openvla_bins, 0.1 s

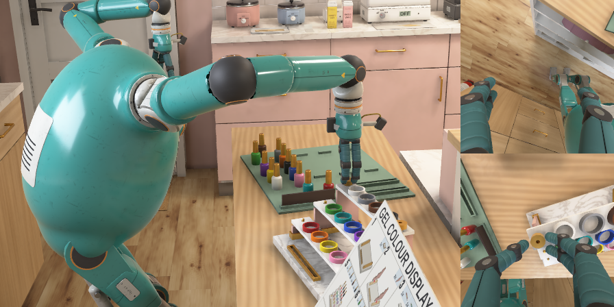R 263 45 1572, 4 94 34, 3 34 -94, 26, tips 0 -22 146, 12 21 147, -12 21 146. L -208 -237 2223, 4 94 34, 42 29 -86, 126, tips 0 75 145, 12 -74 147, -12 -74 147. Base. Camera 750, -4 -94 -34

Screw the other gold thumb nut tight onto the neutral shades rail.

128 128 127 126 87 113 55 128 128 128 128 128 128 128 128 128 128 128 128 128 128 128 255 128 128 128 128 128 128 128 128 128 128 128 128
